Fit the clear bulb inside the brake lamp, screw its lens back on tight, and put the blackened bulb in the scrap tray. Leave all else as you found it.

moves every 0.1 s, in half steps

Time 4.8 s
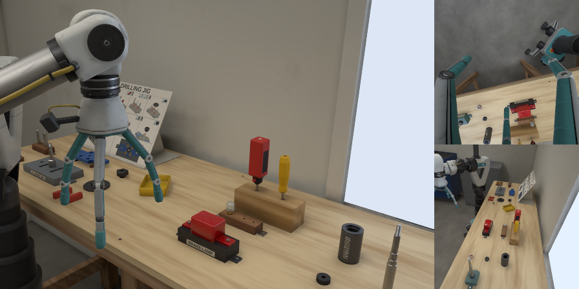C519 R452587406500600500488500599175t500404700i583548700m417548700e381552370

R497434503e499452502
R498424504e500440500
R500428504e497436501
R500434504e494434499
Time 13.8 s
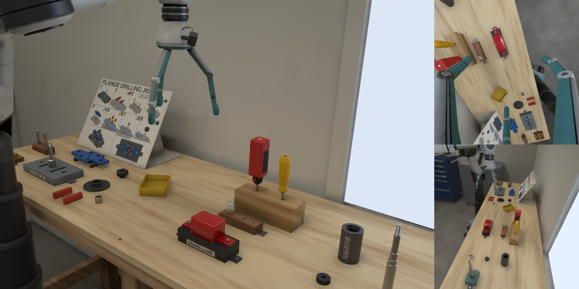C519 R474562484500600500400500495170t500408700i579546700m421546700e431500405

R513512556500484500500t500511500i490495500m510495500
R506508540500488500500t500511500i490495500m510495500
Rt500511500i490495500m510495500
Rt500511500i491494500m509494500
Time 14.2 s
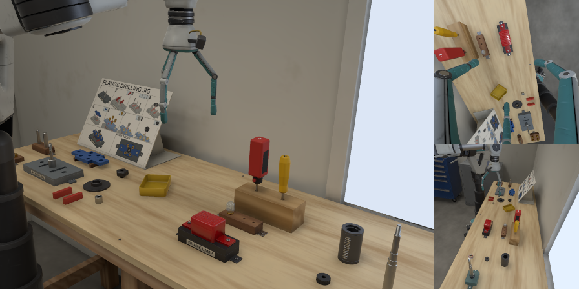C519 R476564491500600500401500488140t500424700i566539700m434539700e435501410

Rt500511500i491494500m509494500
Rt500511500i490494500m510494500
Rt500511500i490495500m510495500
Rt500511500i490495500m510495500
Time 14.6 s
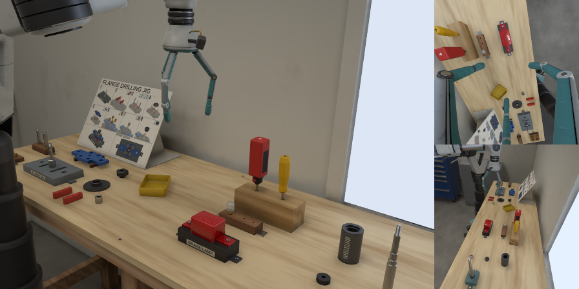C519 R476564491500600500401500487112t500438700i554531700m446531700e435501410

Rt500511500i490494500m510494500 B500496503
Rt500511500i490494500m510494500 B500489510
Rt500503500i496497500m504497500 B499478518
Rt500517498i479488497m521488497 B499468527
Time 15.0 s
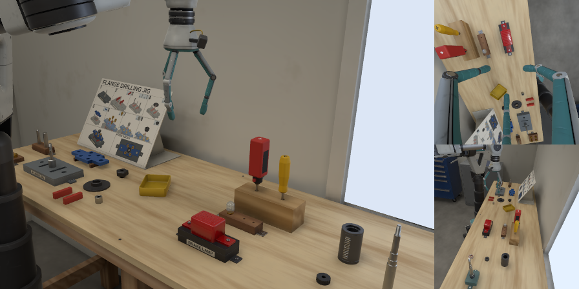C519 R477564492500600500401500485086t500451700i543525700m457525700e437501408

R500498491t500503500i498498500m502498500 B500458535
Rt500513498i485492498m515492498 B500450542
Rt500494501i508505501m492505501 B500443547
B500439552
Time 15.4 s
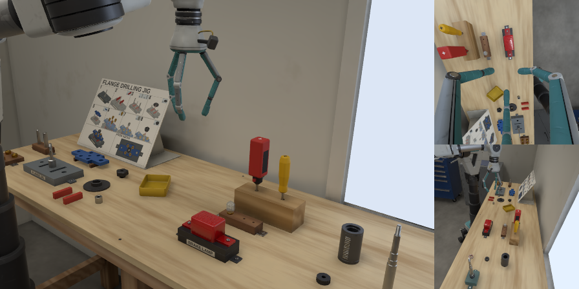C519 R481564487500600500403500474061t500461698i531518698m469518698e451501399

B501435555
B501433558
B502431559
B502432558
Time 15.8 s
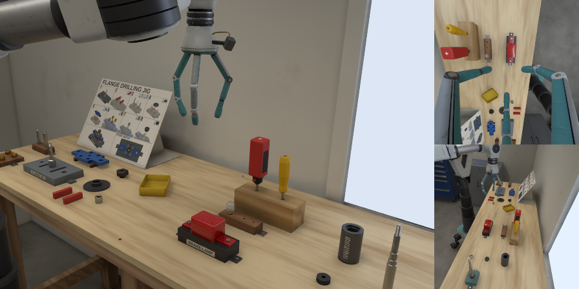C519 R488564482500600500409500458079t500454700i540523699m460523699e473501392

B501434556
B500438553
B500442549
B500448544
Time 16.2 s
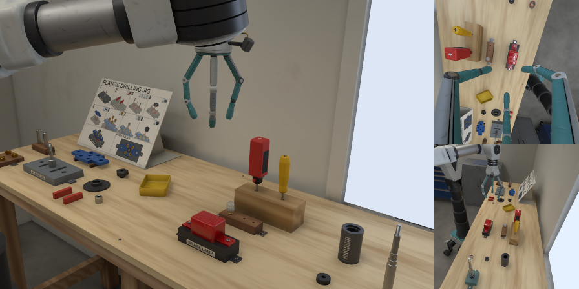C519 R496564478500600500416500445079t500454700i540523699m460523699e494501388

B500456537
B500465530
B500475522
B500485513
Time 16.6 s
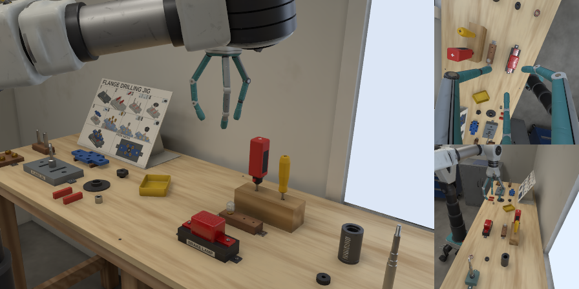C519 R501564477500600500422500438079t500454700i540523699m460523699e507501388

hold
hold
hold
hold
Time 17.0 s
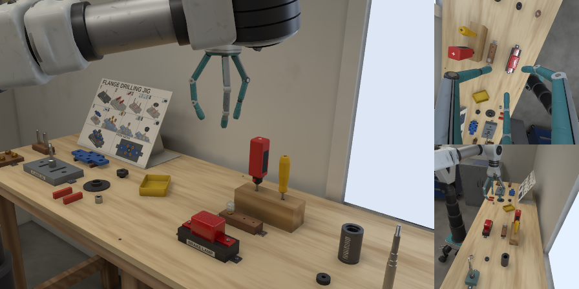C519 R500564478500600500422500437079t500454700i540523699m460523699e508501388

hold
hold
hold
hold
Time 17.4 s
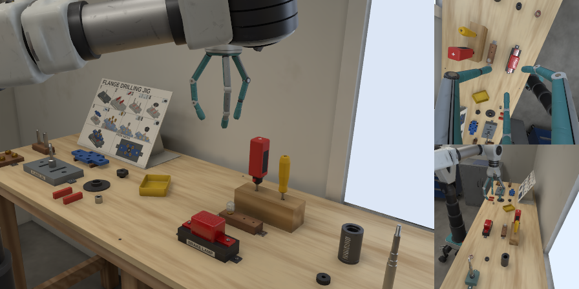C519 R500564477500600500422500437079t500454700i540523699m460523699e508501387

hold
hold
R508512517500504500500
R522528536500510500500
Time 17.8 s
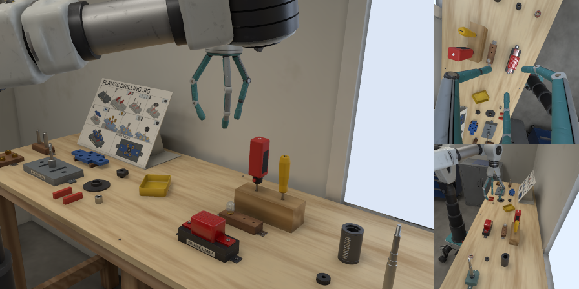C519 R501564477500600500422500437079t500454700i540523699m460523699e508501387

R538550558500518500500
R549564574498522499500
R553566582499524497500
R554558585501522498500e497524577
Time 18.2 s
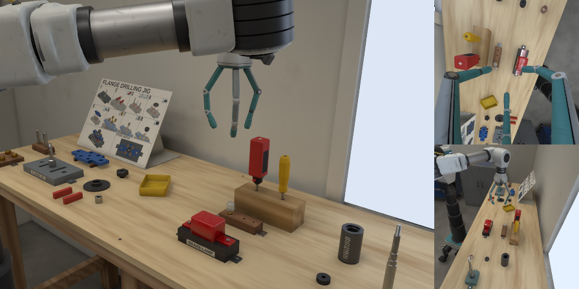C519 R508574488499600499416499446079t500454700i540523699m460523699e508506397

R553542582501520498500
R551526577501516498500
R547512571501512498500
R545504568501510498500
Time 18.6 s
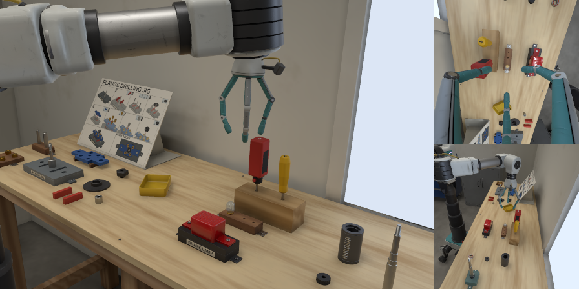C519 R517580501499600499411499455079t500454700i540523699m460523699e507508410

R543500567501510498500
R542500564501510498500
R537498560501510498500
R529498548
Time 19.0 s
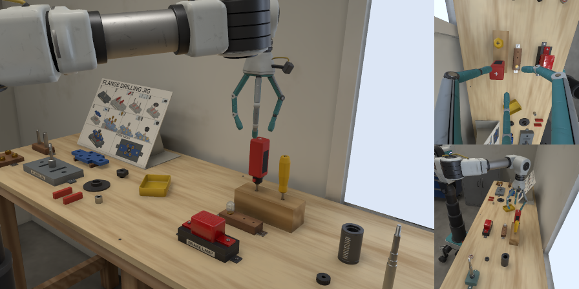C519 R525580511499600499409499460079t500454700i540523699m460523699e504509422

R517500531
R506502516501502498500
R500502504
hold
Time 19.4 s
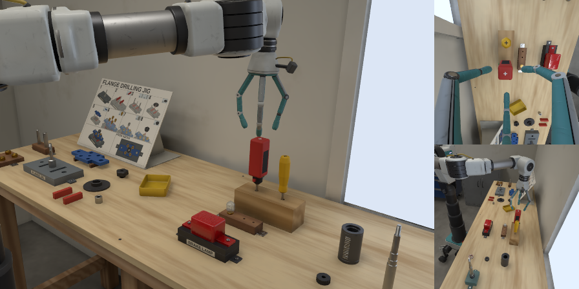C519 R527580515500600499408499461079t500454700i540523699m460523699e502510427

hold
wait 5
R498498499
hold
hold
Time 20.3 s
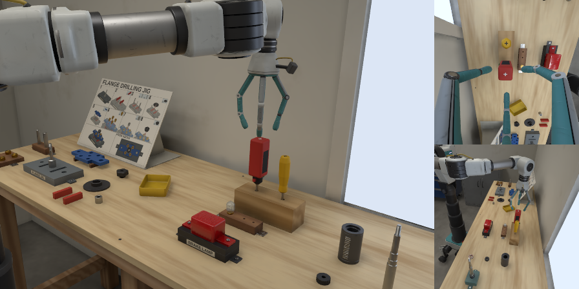C519 R527581515500600499408500461079t500454700i540523699m460523699e502510427

R499522502e498508504
R500548504e499522508
R500584504e498540504
R498608504503502499500
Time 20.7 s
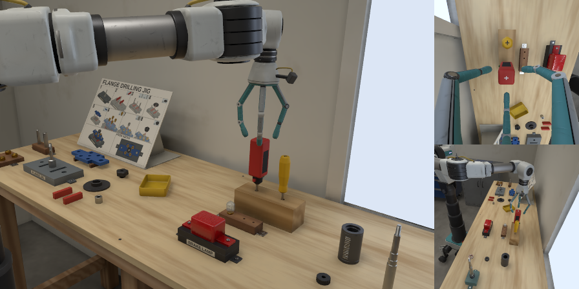C519 R528589515500600499408499462079t500454700i540523699m460523699e502512427

R497624501
R495628498
R495620498e496562509
R494610499e494554515
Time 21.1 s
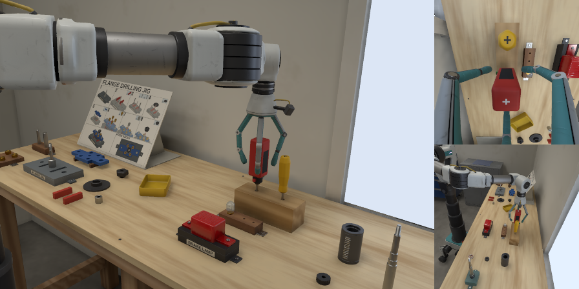C519 R528610515500600500407500462079t500454700i540523699m460523699e502523427

R496590500
R498572499
R498554499
R497538501
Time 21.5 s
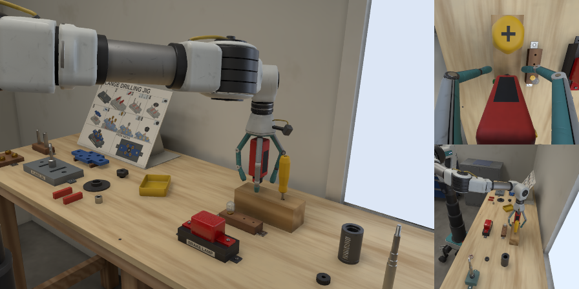C519 R528622515500600500407500462079t500454700i540523699m460523699e501529429

R496524500
hold
hold
hold
hold
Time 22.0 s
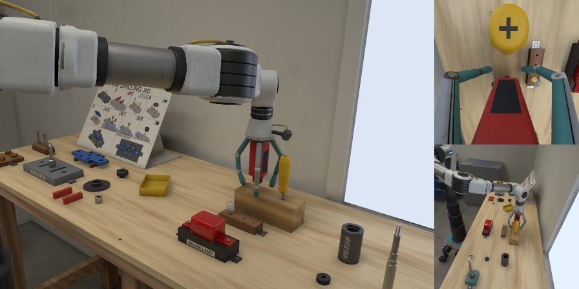C519 R528624515500600500407500462079t500454700i540523699m460523699e501531429

Rt500506494i495497495m505497495
Rt500511479i490494480m510494480
Rt500512474i490494475m510494475
Rt500512476i491494475m509494475
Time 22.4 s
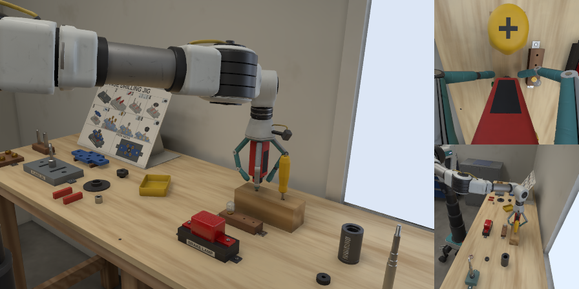C519 R528624515500600500407500462052t500467676i528516677m472516677e501531429

Rt500511487i492495486m508495486
Rt500511494i491495493m509495493
Rt500509498i492496498m508496498
hold
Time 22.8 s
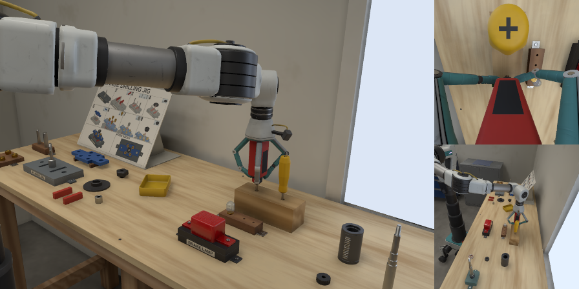C519 R528624515500600500407500462030t500479668i519511668m481511668e501531429

Rt500502499i497498499m503498499
Rt500508495i490494494m510494494
Rt500513491i484491490m516491490
Rt500511493i487493492m513493492
Rt500509495m512494494
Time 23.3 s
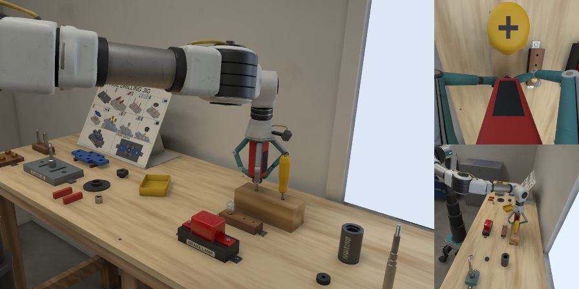C519 R528624515500600500407500462027t500481666i518510666m482510666e501531429

Ri488493494
hold
hold
hold
hold
R496492498
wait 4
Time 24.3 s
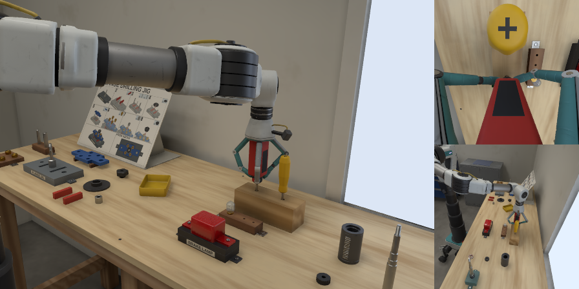C519 R528624515500600500407500462027t500481666i518510666m482510666e501531429

R497464501
R497432501
R497392501e508446492
R491368496t500509495i486493493m514494493e510434491
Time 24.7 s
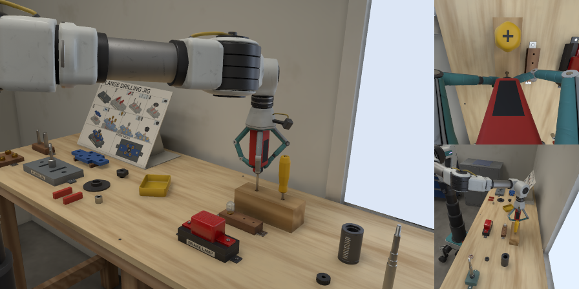C519 R528614516500600501407500462027t500481666i518510666m482510666e502528428

R472374479t500511494i485492491m516493492e517436470
R446396459t500513493i483492490m517492490e523444447
R417434435i482491490m518492490
R399462421t500513493
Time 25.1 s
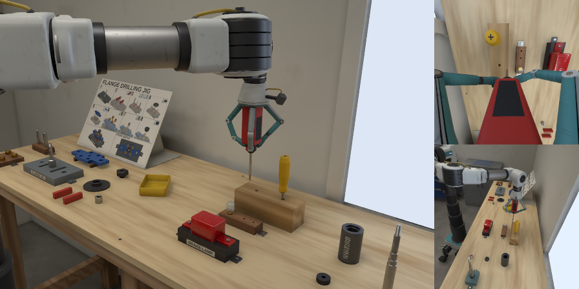C519 R520598509501600501407501462026t500481666i518510666m483510666e505518419

R385484413
R381494408
R381498408e514496419
R379498408e510496428
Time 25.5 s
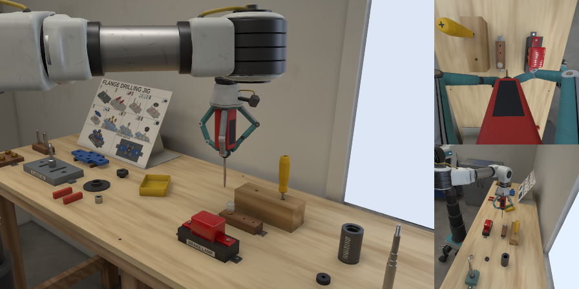C519 R502598494501600501407501462026t500481666i518510666m483510666e508517404

R380498410
R383502414
R404522430
R433542449e501520472
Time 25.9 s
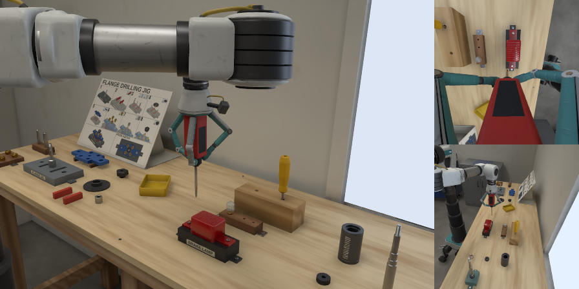C519 R485600481501600501407501462026t500481666i518510666m483510666e509517394

R462556472
R483558488
R493540497
R496524500
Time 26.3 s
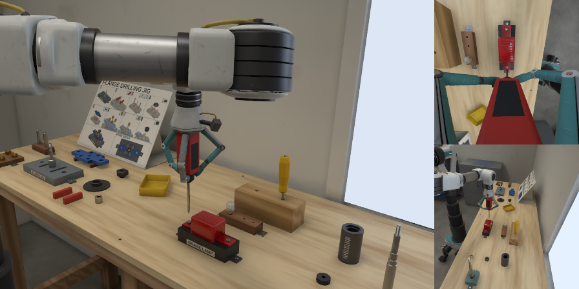C519 R482609479500600500407501462026t500481666i518510666m483510666e509521393

hold
hold
Ri481491489m518493490
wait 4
R497498501
hold
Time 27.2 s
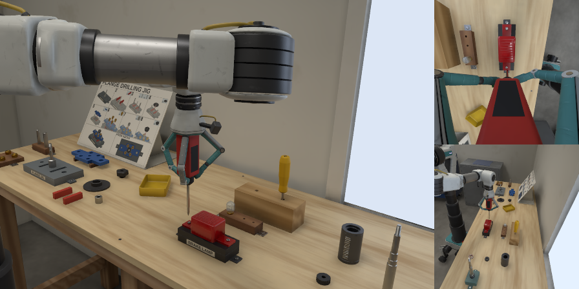C519 R482610479500600500407500462026t500482666i518510666m483510666e509522393

hold
R497506501
R500514500
R500520500
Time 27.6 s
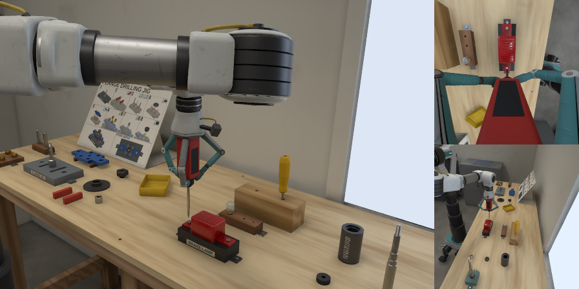C519 R482612479500600500407500462026t500482666i518510666m483510666e509523393

R499518502
R497514501
R497512501
R497510501
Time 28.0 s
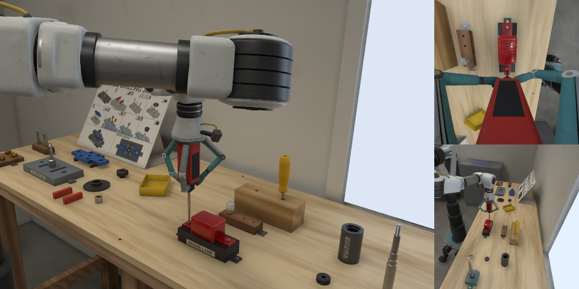C519 R482615479500600500407500462026t500482666i518510666m483510666e509525393

R497510501
R496510500
R496510500
hold
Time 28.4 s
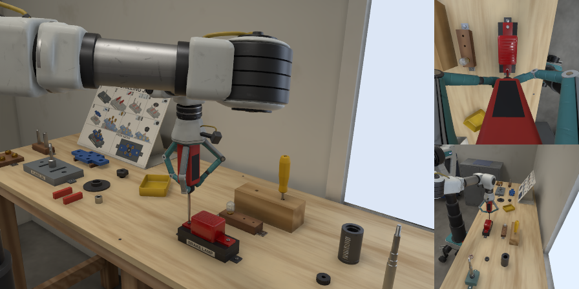C519 R482615479501600501407501462026t500482666i518510666m483510666e509525394

hold
hold
hold
Rt500511494i481492489m519493490
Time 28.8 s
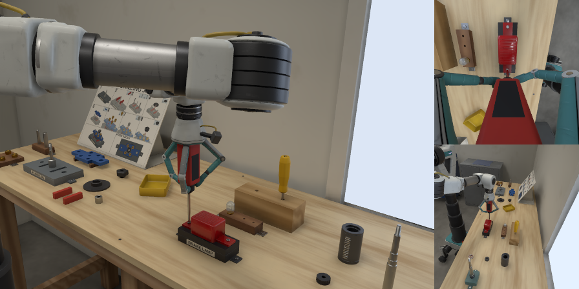C519 R482615479501600500407501462026t500482665i518510666m483510666e509525394

hold
R496512498
hold
R496514498
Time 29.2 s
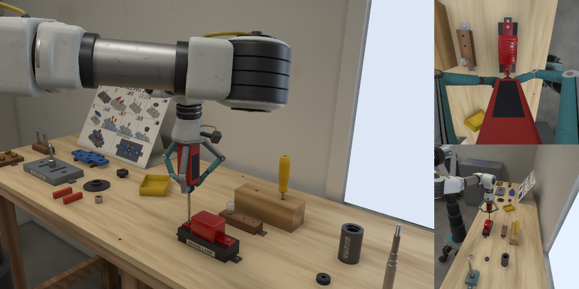C519 R482615479501600500407501462026t500482665i518510666m483510666e509525394

hold
hold
R496514498t500513493i482490491m516490491
R496514498
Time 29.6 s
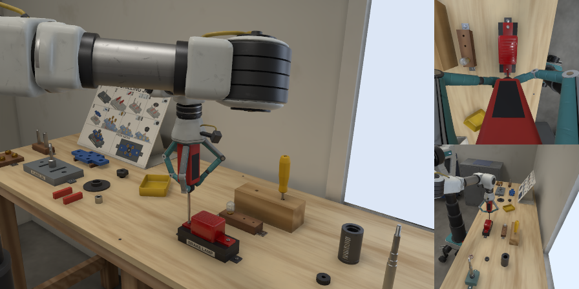C519 R482615479501600500407501462026t500482665i518510666m483510666e509525394

hold
hold
R496514498
R496514498
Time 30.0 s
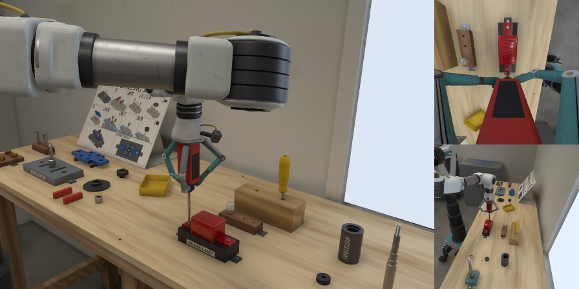C519 R482615479501600500407501462026t500482665i518510666m483510666e509525394

hold
hold
R496514498
R496514498
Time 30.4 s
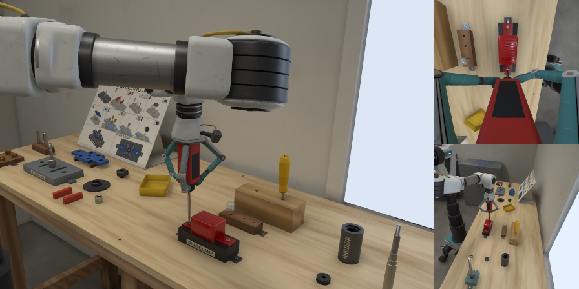C519 R482615479501600500407501462026t500482665i518510666m483510666e509525394

hold
hold
hold
hold
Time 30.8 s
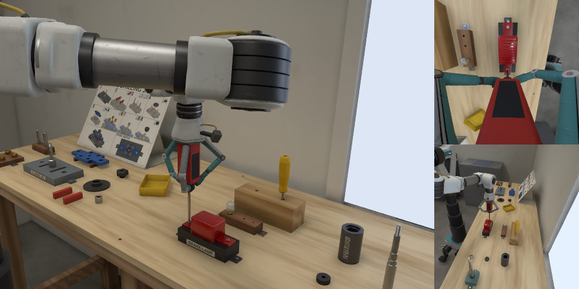C519 R482615479501600501407501462026t500482665i518510666m483510666e509525394

hold
hold
hold
hold
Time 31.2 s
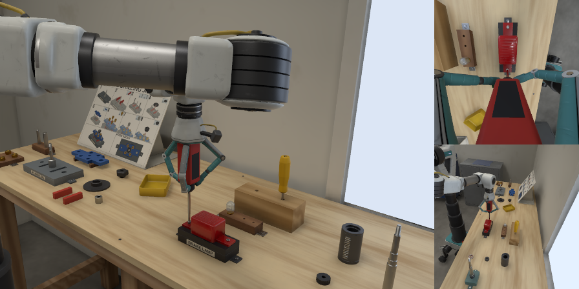C519 R482615479501600501407501462026t500482665i518510666m483510666e509525394

hold
hold
hold
hold
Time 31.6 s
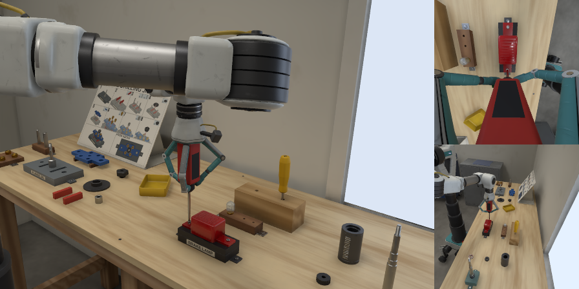C519 R482615479501600501407501462026t500482665i518510666m483510666e509525394

hold
hold
hold
hold
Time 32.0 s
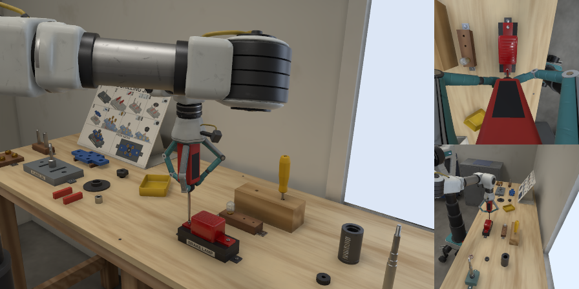C519 R482615479501600501407501462026t500482665i518510666m483510666e509525394

hold
R496490498
R499464497
R508432491
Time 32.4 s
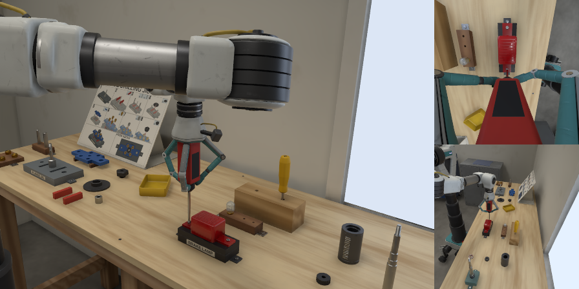C519 R482613479500600500407500462026t500482666i518510666m483509666e509525393

R522406479
R545422457e499456436
R571452437e498470416
R592480425e493484401
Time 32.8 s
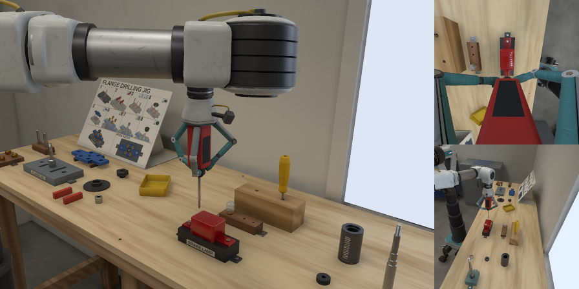C519 R490602472500600501407501462026t500482666i518510666m483509666e509518385

R597496423
R585510430
R566526444498500499500
R539538465
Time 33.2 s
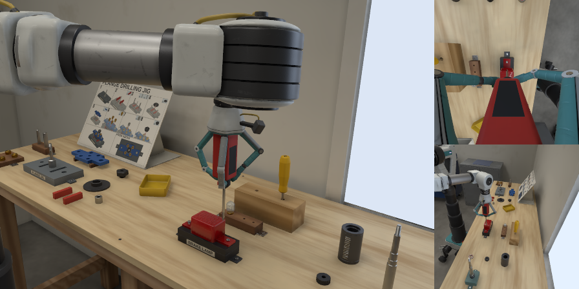C519 R504605461500600501407500462026t500482666i518510666m483509666e508518371

R519542482
R504530495
R498518499
hold
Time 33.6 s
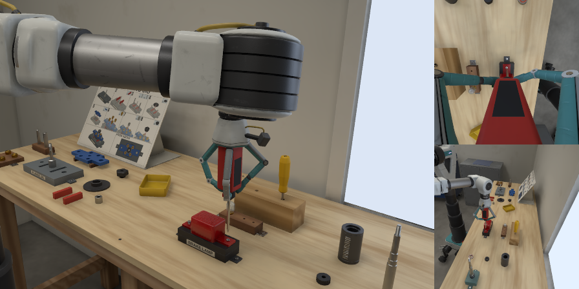C519 R506610460500600500407500462026t500482666i518510666m483509666e507521370

R496500500
hold
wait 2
R497504501
R499512502
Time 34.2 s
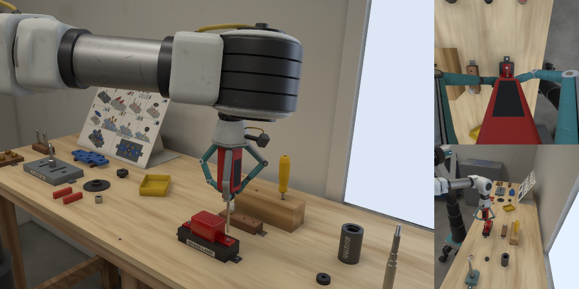C519 R506610460500600500407500462026t500482666i518510666m483509666e507522370

R499516502
R499516502
R497514501
R496512500
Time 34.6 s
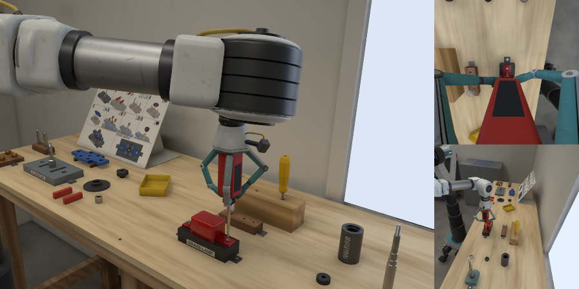C519 R506614460500600500407500462026t500482666i518510666m483509666e507523371

R496510500
R497508501
R497508501
R496512500
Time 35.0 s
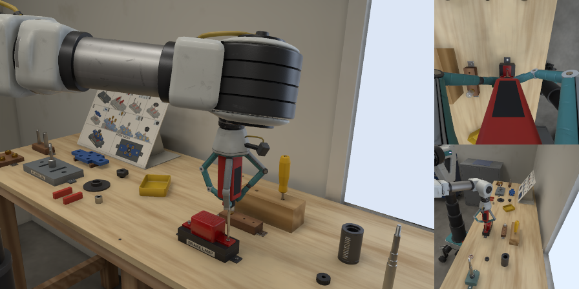C519 R506615460500600500407500462026t500482666i518510666m483509666e507524371

hold
hold
hold
hold
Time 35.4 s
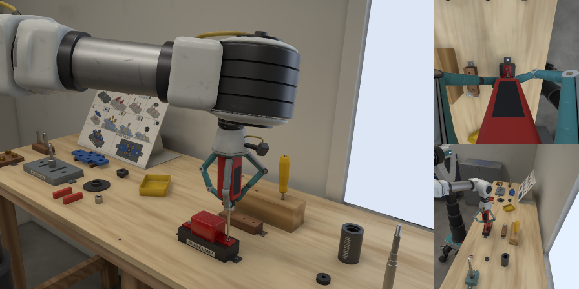C519 R506615460501600500407501462026t500482666i518510666m483509666e507524371

hold
R498512499
hold
hold
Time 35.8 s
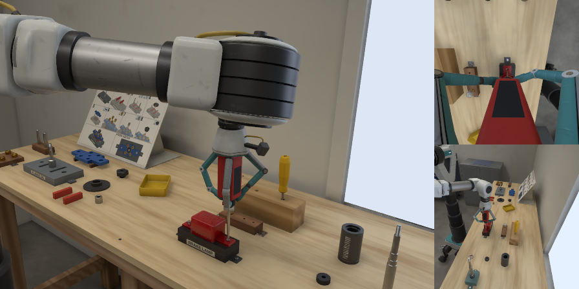C519 R506615460501600500407501462026t500482665i518510666m483510666e507524371

hold
hold
R496512498
hold
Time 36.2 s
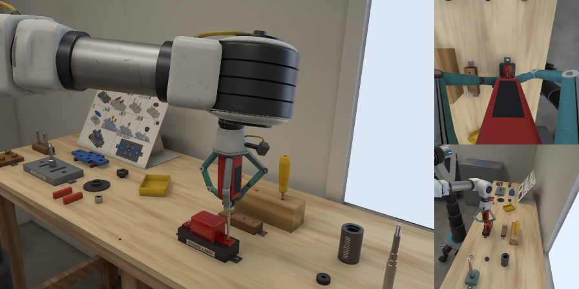C519 R506615460501600500407501462026t500482665i518510666m483510666e507524371

hold
hold
hold
R496512498
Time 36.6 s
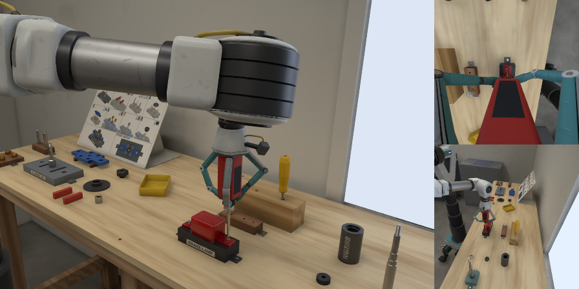C519 R506615460501600500407501462026t500482665i518510666m483510666e507524371

hold
hold
hold
hold
